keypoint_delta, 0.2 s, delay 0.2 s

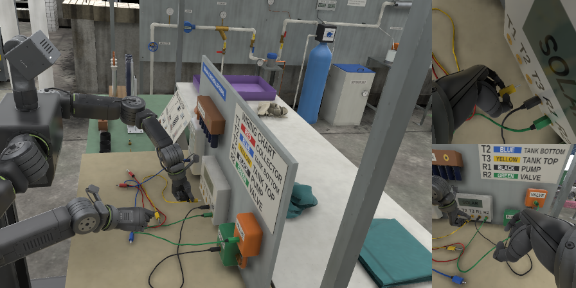R -153 689 827, 13 74 65, 98 -21 4, 15, tips 14 20 91, 14 59 91, 6 36 62, -8 34 55, -18 33 50. L -9 807 1075, 52 65 -55, 18 -72 -67, 3, tips 15 -28 90, 16 -49 91, 6 -38 53, -8 -36 47, -18 -35 43. Base. Camera 879, 4 46 89, 100 -10 0

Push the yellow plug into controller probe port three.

R500500500504499500496501499t500500500i499501500m500500499r500500500l500500500 L502501501499503502501497496t501493497i500506497m500500499r500501500l500500499 B500500500
